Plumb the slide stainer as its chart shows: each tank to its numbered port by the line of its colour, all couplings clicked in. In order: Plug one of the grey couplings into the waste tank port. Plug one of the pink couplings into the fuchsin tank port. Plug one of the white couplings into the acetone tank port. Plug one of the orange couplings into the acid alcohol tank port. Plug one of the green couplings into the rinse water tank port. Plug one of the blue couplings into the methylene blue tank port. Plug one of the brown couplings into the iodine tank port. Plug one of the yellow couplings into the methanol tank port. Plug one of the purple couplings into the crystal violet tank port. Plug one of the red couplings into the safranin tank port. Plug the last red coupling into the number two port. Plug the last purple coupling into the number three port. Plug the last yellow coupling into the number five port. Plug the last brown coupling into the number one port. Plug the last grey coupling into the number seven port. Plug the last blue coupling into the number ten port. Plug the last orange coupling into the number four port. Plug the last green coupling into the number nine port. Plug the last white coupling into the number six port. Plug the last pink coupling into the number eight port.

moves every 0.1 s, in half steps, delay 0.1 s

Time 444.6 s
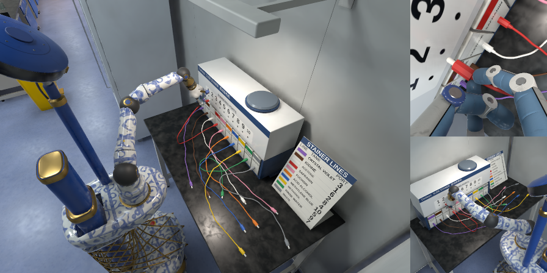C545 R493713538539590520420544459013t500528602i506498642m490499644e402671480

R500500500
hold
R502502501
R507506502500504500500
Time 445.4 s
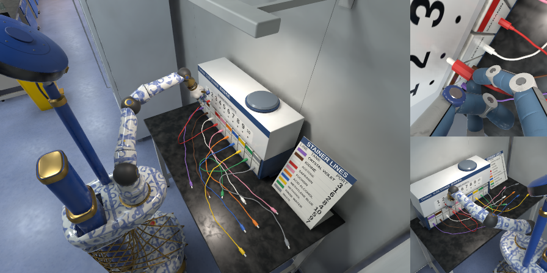C545 R494714539540590520420545461013t500528602i506498642m490499644e403672481

hold
hold
R502498501
R505498503
R507500504
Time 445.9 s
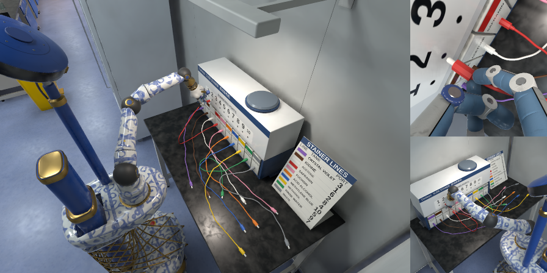C545 R495714539540590520420545461013t500528602i506498642m490499644e404673481

R507500504
R505498503
R507498502
R507500502
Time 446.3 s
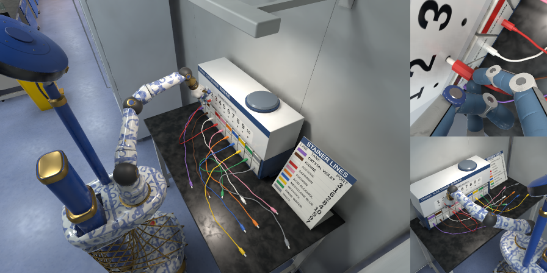C545 R496713540540590520420544461013t500528602i506498642m490499644e406673481

R505500503
R502496501
R502496501
R504496501
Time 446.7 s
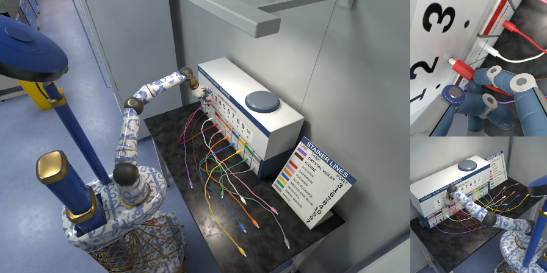C545 R497713540540590520419544461013t500528602i506499642m490500644e407673481

R504496501
hold
R505496503
R508496506
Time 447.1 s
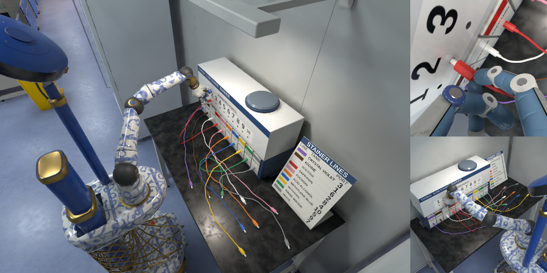C545 R497713540540590520419544461013t500528602i506500642m490501645e408673481

R512496507
R512498505
hold
R505500503500500498500
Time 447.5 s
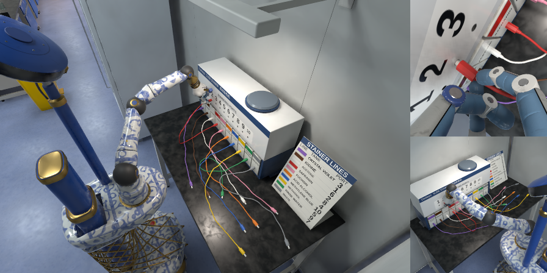C545 R498712541540590519419544461014t500528602i506502643m490503645e410674481

hold
hold
R509500502
R513500503
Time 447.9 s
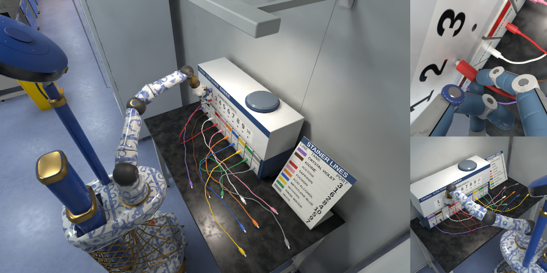C545 R498712541540590519420544460014t500528602i506503643m490503645e410674481

R516498506
R519496510
R521496509
R523496511
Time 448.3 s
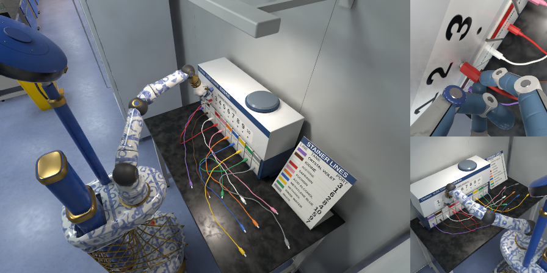C545 R500711542540590519420544460017t500528602i506508644m490507646e413674481

R521496509
R514498505
R504504499
R495510495
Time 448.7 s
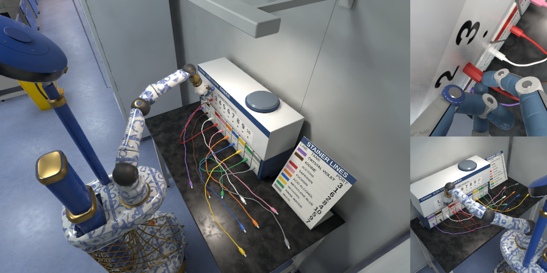C545 R501711543540590519419544460019t500528602i506509644m490509646e416675481

R492510494
R492508494
R495506495
hold
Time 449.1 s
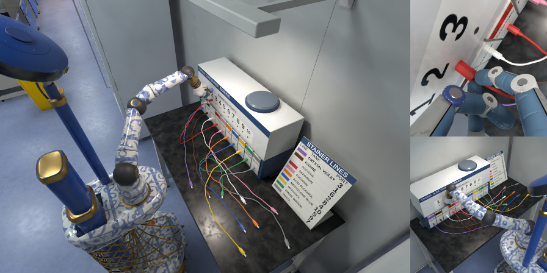C545 R499713541540589519420545461013t500528602i505500642m490500644e411674481

hold
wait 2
Ri492500497m510499495
Ri513507503m491505499
Ri512507503
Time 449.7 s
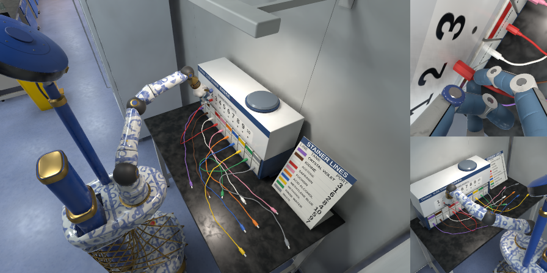C545 R499713541540589519420545461013t500528602i505499642m489499644e410674481

Ri512508503m492506499
Ri504504503m498504502
Ri498501501m504502503
Rt500500499i495500501m506501503
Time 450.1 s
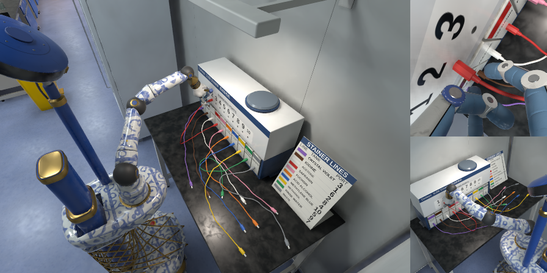C545 R499713541540589519420545461028t500528602i517507646m481505643e410674481

Ri495499500
Rt500500499m503500501
hold
Rm501501500
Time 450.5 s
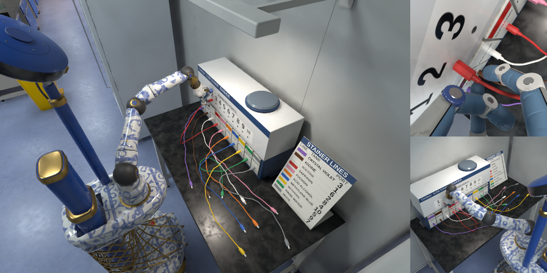C545 R499713541540589519420545461021t500528601i512507646m487506647e410674481

Rt500500501
R500496498t500500502
R492484494500504500500
R484470487500508500500
R477462475500516500500
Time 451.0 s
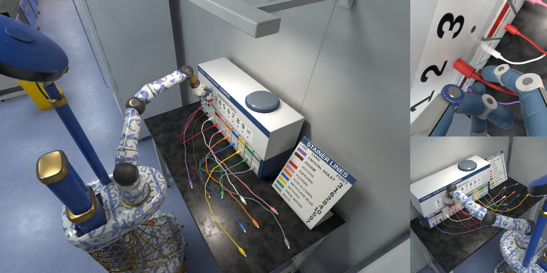C545 R498710540541589518419545462021t500528603i512506646m488507646e409673481

R473464459500524500500
R476478446500530498500t500500498
R482498437498534499500e453508504
R487516433498538499500t500500499
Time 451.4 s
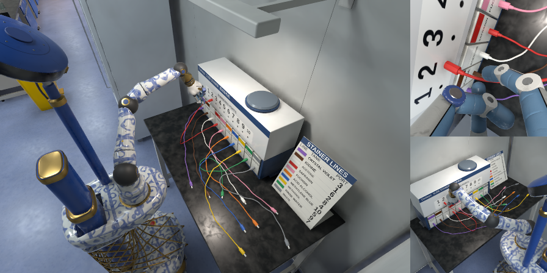C545 R493704530544589511414546478021t500528602i512506646m488507646e401670479

R489528431498538499500
R487534423496538499500t500500501
R486538419496538501500
R483540416498538500500t500500501
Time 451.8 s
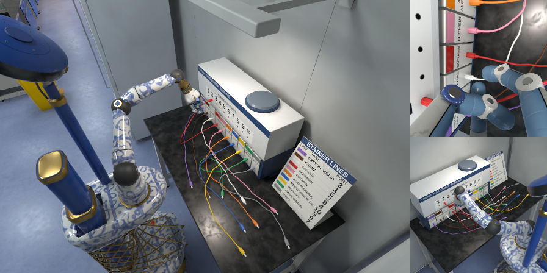C545 R490711514546589497411546503021t500528602i512506646m488507646e391674480

R480542414498538499500
R477544411496538499500
R477544409496538501500
R476544407498538500500t500500499
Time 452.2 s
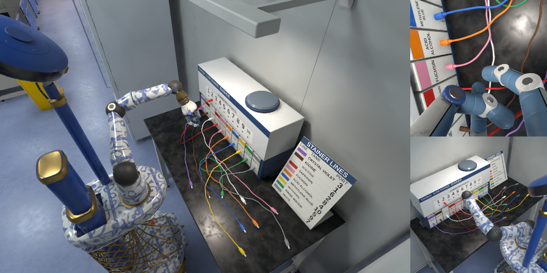C545 R485721492544588482417547530021t500528602i512506646m488507646e380681481

R476544407498538499500
R476544407498538499500
R476544407498538500500
R478544406498538500500
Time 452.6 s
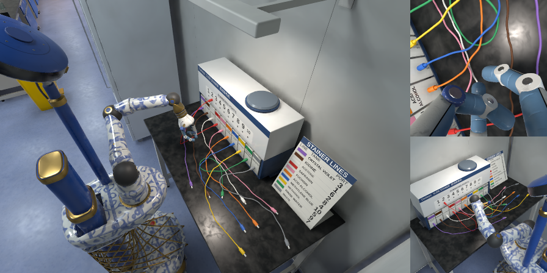C545 R480729474539588472427548549021t500528601i512506646m488507646e376686482

R481544408498538500500t500500501
R483542409498538500500
R486540411498538499500e518534516
R489538414498538499500e525534518
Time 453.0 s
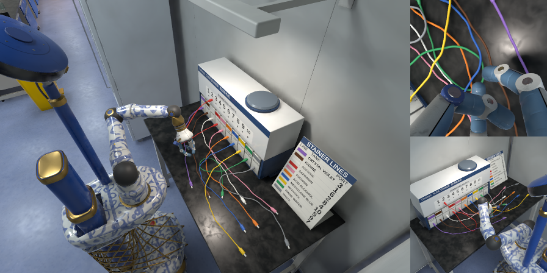C545 R476739454530588463444548567021t500528602i512506646m488507646e376691483

R491538418498538499500
R493540425498536499500t500500499
R494540436498532500500
R497538447498526500500
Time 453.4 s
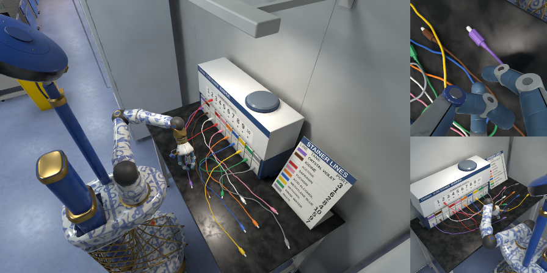C545 R474747436520587455465549580021t500528602i512506646m488507646e382697487

R500536459500520498500
R499532473500516498500
R500526484500512500500t500500501
R500516492500506500500
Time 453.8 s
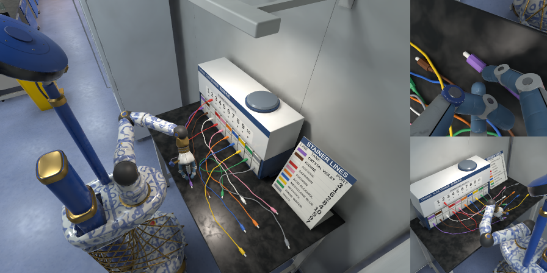C545 R473756428513587452478550584021t500528602i512506646m488507646e390702490

hold
hold
hold
R500508500500498500500t500500499
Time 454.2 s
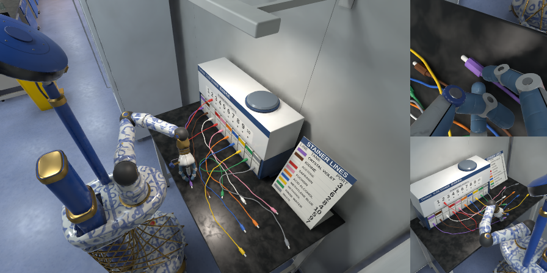C545 R473757428512587452479550584021t500528602i512506646m488507646e390703490

R500518498
R500520498
R500516498
hold
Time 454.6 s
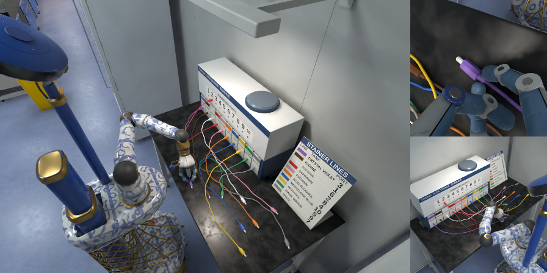C545 R473760427513587452478550584020t500528601i512506646m488506646e390704490

Rt500500501i500501501m500501501
R500502500i501502502m500502502
Ri501503502
Ri491497498m510497498
Rt500500499i481491488m519491488
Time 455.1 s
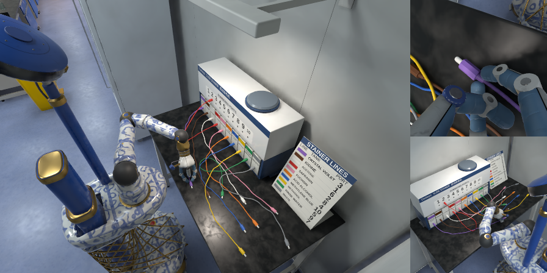C545 R473760427513587452478550584019t500528602i511505647m489505647e390704490

Rt500500498i483492489m517492489
Ri485495490m515496490
Ri486500492m514500492
Rt500500501
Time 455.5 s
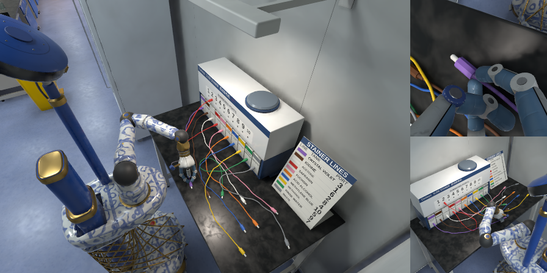C545 R473761427513587452478550584014t500528601i509500644m492500644e390704490

Ri486500493m514500493
hold
hold
hold
R500482502500496500500
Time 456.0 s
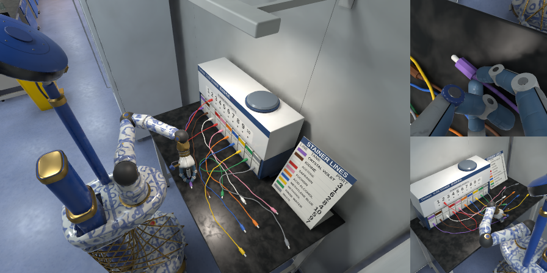C545 R473761427513587452478550584014t500528602i509501644m491501644e390704490

R501462506500490500500e489488497
R502444516500484500500
R506436532500476500500
R508438548500470500500
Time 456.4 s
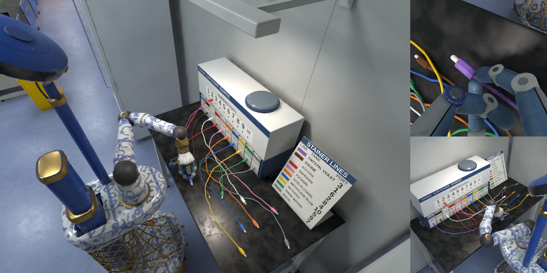C545 R474753429516587453472550582014t500528602i509501644m491501644e387701489

R511446561500466500500
R513456569498462500500
R514464573498462500500
R515468575500462500500
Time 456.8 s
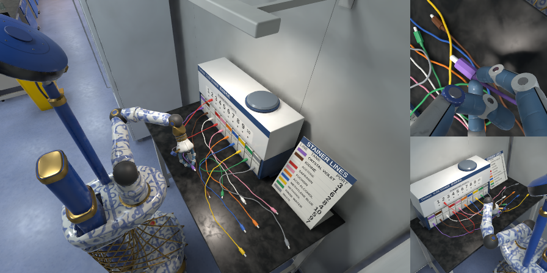C545 R476741442528587458452550572014t500528602i509501644m491501644e379694486

R515468575502462500500
R514468573502464500500
R514468573502464500500
R515470575500462500500
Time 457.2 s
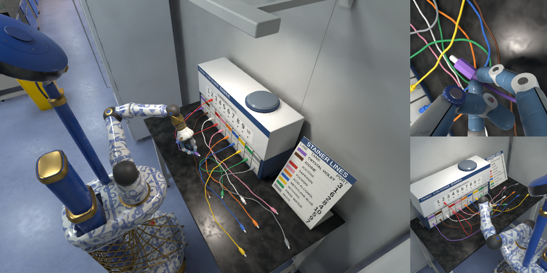C545 R479734459538587468434550556014t500528602i509501644m491501644e375689482

R515470575500462500500
R514468573502462500500
R514468573502462500500
R516468572502462500500
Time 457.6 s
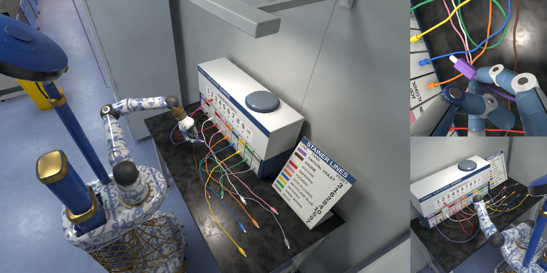C545 R483727476545587480420550534014t500528602i509501644m491501644e374682480

R516468572502462500500
R516468572502462500500e519474493
R514470573500462500500
R514470573500462500500
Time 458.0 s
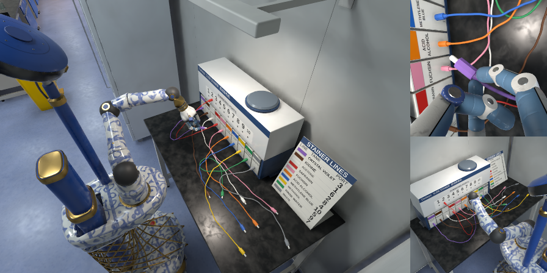C545 R486720493549587494414549510014t500528602i509501644m491501644e377676478

R516468572502462501500
R518468572502462501500
R520472571502464500500
R521478567502466500500
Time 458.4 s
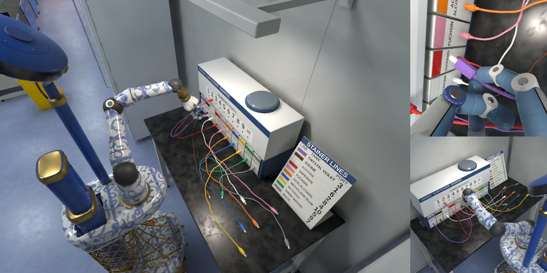C545 R490713510548588507414548485014t500528602i509501644m491501644e384670477

R524486562502468500500
R527496551502472500500
R529504540502476500500
R528510528502482500500
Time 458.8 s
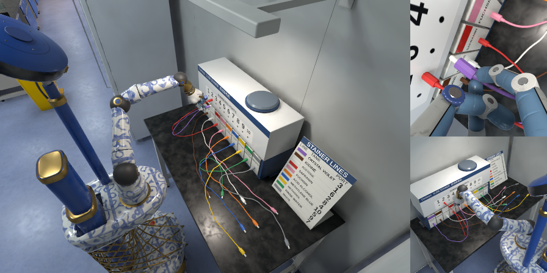C545 R495710524545588518420548465014t500528602i508501644m491501644e394667477

R523512519502488500500
R513508509
R504504501
hold
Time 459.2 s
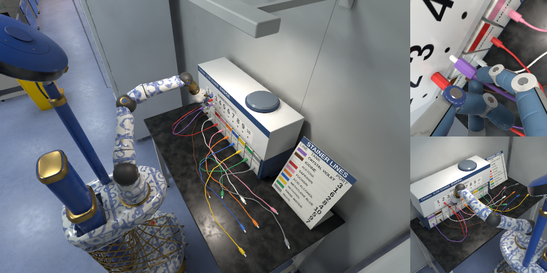C545 R499712529543587523424548457014t500528602i508501644m491501644e400667478

hold
hold
hold
hold
R502500500499500502500
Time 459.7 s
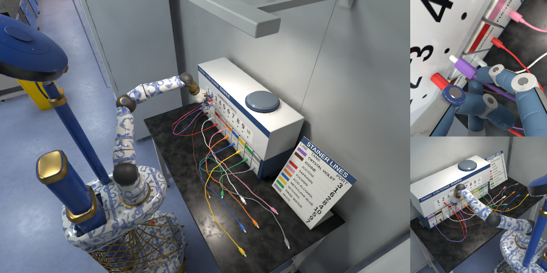C545 R499713529543587523424549457014t500528602i508501644m491501644e400667478

hold
R504500501499500502500
R502500501499498502500
R504500501499498504500
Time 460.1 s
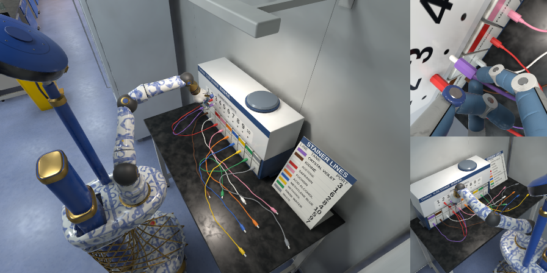C545 R500713529541588523423547457014t500528602i508501644m491501644e402667478

R507500502499500504500
R507500504499500502500
R507500504
R509498502
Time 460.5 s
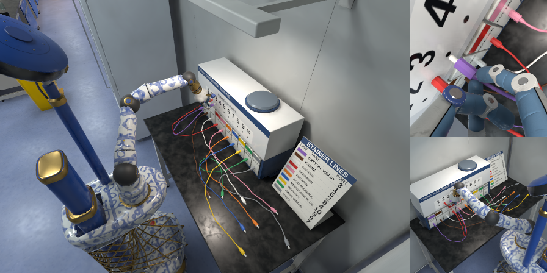C545 R501713529539590522422545456014t500528602i508501644m491501644e405668478

R509498502
R507496504
R507494504
R512496505
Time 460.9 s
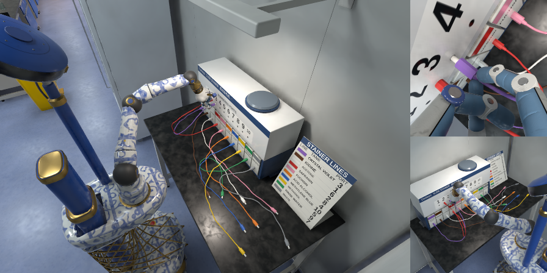C545 R502712530539590522422544456014t500528602i508502644m491501644e407668478

R514496507
hold
hold
hold
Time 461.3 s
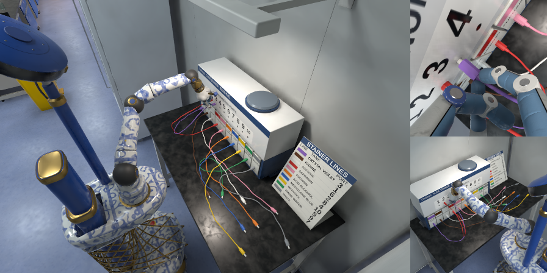C545 R504712531539590522422544456015t500528602i508505645m491504645e409669479

hold
R509500504
R514500507
R517500508
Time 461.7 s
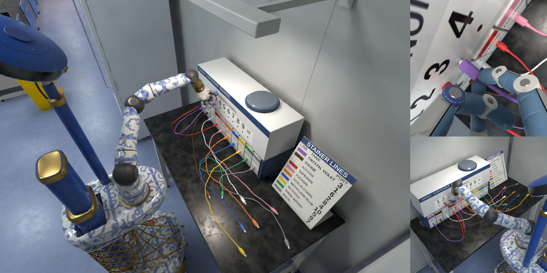C545 R505711531538590522422544456017t500528602i508507645m491506645e410669479

R519498510
R521496509
R523496509
R522498507
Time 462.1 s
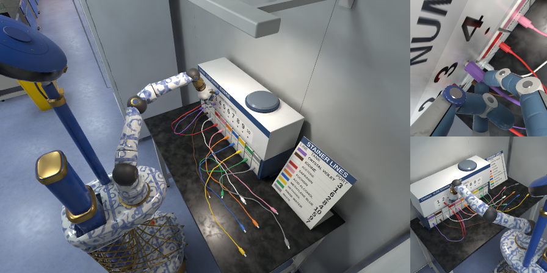C545 R506710532538590521422544456020t500528602i508511645m491510646e413670479

R514500505t500500499
R502504501
R495510495
R490512494t500500501i487490492
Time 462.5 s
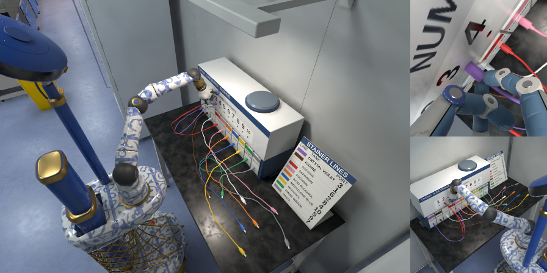C545 R506711532538590522422544456019t500528601i508509645m491509646e414670479

R492508494i487495493m514495493
R495506495i488499494m513500494
hold
hold
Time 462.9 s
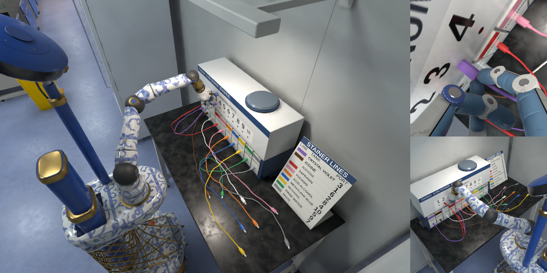C545 R505712531539589522422545456015t500528602i508504644m491503645e410669479

hold
Rt500500499i506503500m494503500
Ri509505499m491505499
hold
R500498500i505504500m495504500
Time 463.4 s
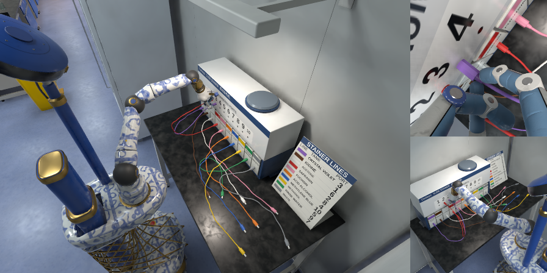C545 R505712531539590522422545456020t500528601i511506644m487505644e410669479

Rt500500501i499500502m501501502
Ri497499503m504499502
Rt500500501i496498502m505499502
Ri497499501m504499501
